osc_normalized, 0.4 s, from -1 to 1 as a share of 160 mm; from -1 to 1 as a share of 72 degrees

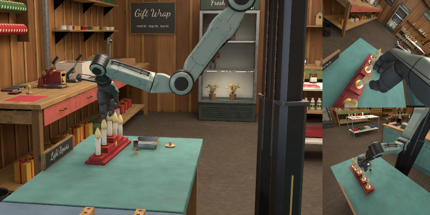R 603 -246 201, 0 -2 -100, -37 -93 2, 39, tips 19 27 149, 30 85 150, 8 85 150, -13 48 79. Camera 703 1741 567, -17 -97 -17, -98 17 0

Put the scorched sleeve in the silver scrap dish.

[-0.455, -0.054, -0.206, -0.125, 0.012, 0.170, 0.32, 0.000, 0.000, 0.000, 0.000, 0.000, 0.000, 0.000, 0.000, 0.000, 0.000, 0.000, 0.000]
